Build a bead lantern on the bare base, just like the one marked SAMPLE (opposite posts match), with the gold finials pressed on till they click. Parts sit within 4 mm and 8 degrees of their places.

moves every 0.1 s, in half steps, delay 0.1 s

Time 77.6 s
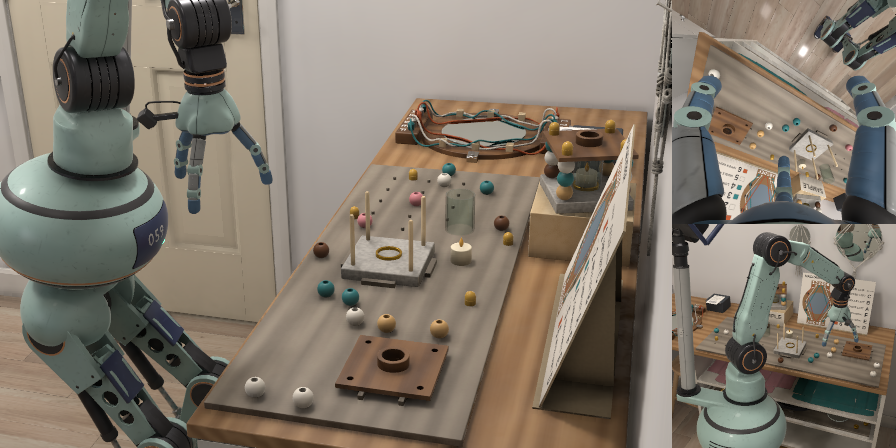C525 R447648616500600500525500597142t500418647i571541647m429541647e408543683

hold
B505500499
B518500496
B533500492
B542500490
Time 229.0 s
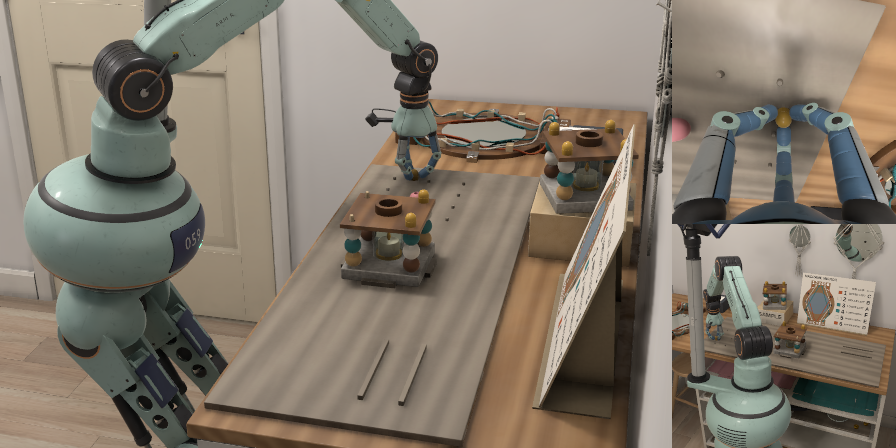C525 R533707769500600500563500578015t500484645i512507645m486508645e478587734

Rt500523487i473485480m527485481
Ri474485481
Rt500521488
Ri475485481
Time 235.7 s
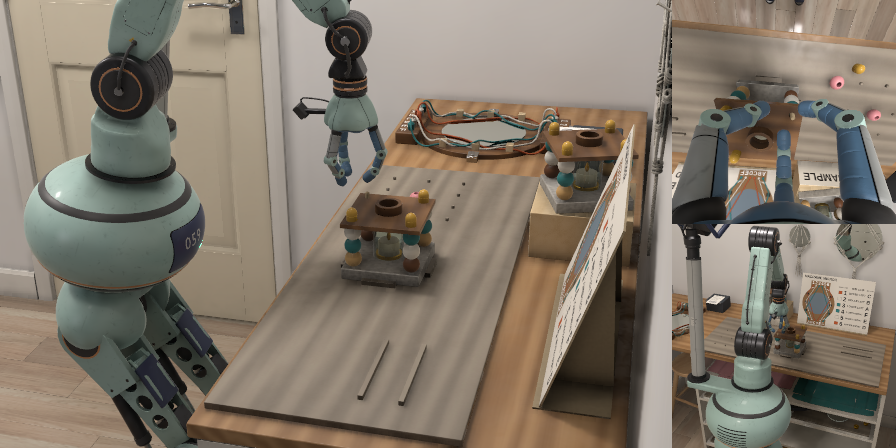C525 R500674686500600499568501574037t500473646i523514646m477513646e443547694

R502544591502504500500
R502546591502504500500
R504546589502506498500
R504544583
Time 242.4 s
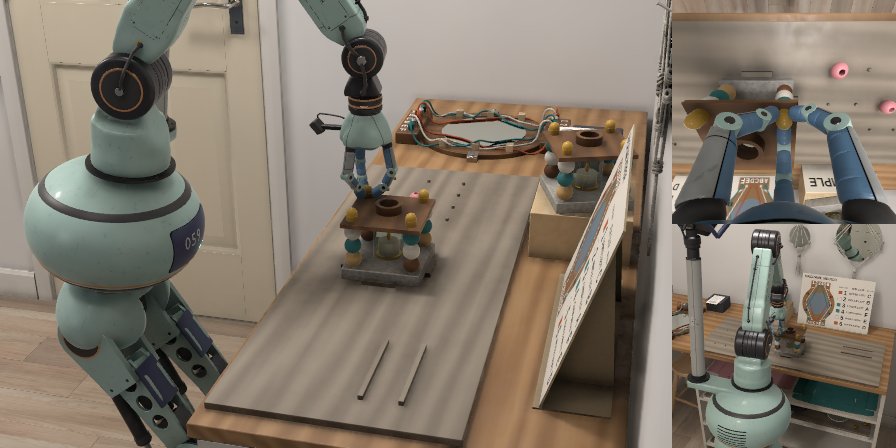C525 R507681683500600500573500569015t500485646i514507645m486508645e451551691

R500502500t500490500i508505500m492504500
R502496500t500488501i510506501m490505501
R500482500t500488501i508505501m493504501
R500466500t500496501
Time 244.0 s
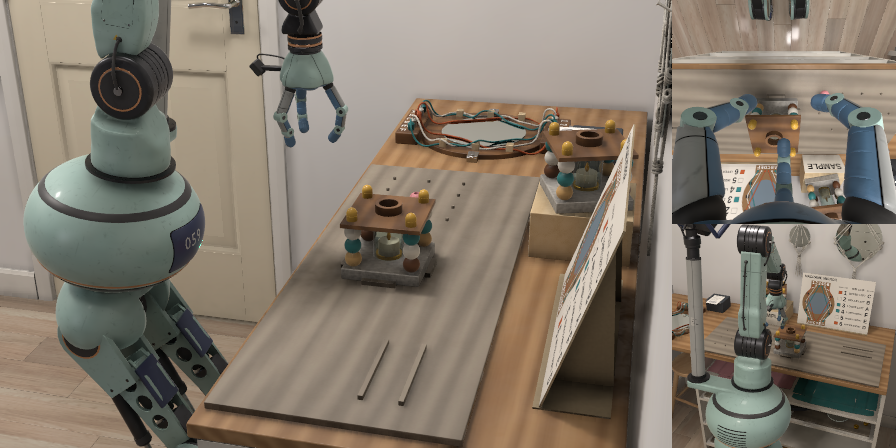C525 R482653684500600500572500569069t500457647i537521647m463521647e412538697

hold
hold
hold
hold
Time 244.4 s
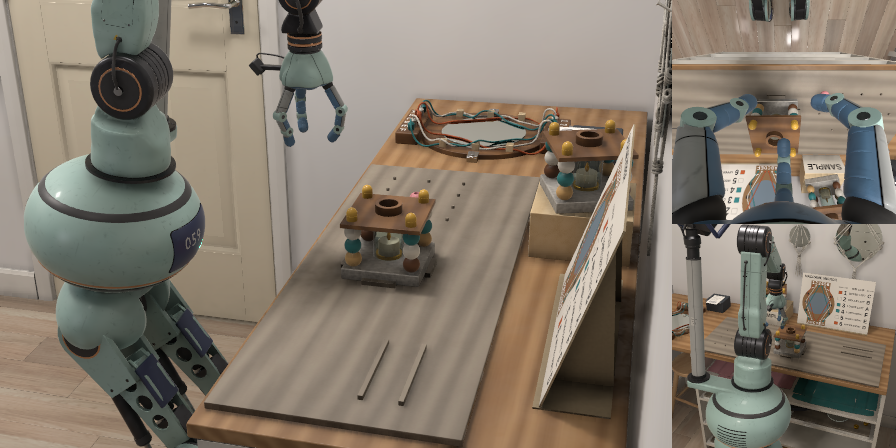C525 R482653684500600500572500569069t500457647i537521647m463521647e413538697

hold
hold
hold
hold
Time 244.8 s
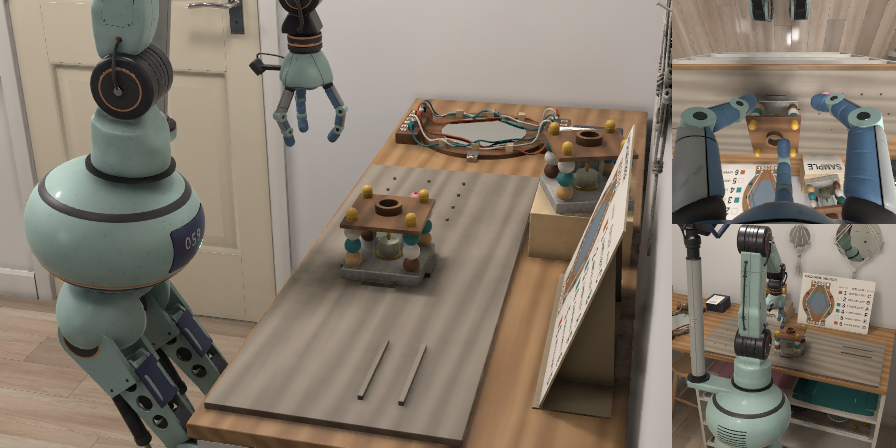C525 R482653684500600500572500569069t500457647i537521647m463521647e413538697

done
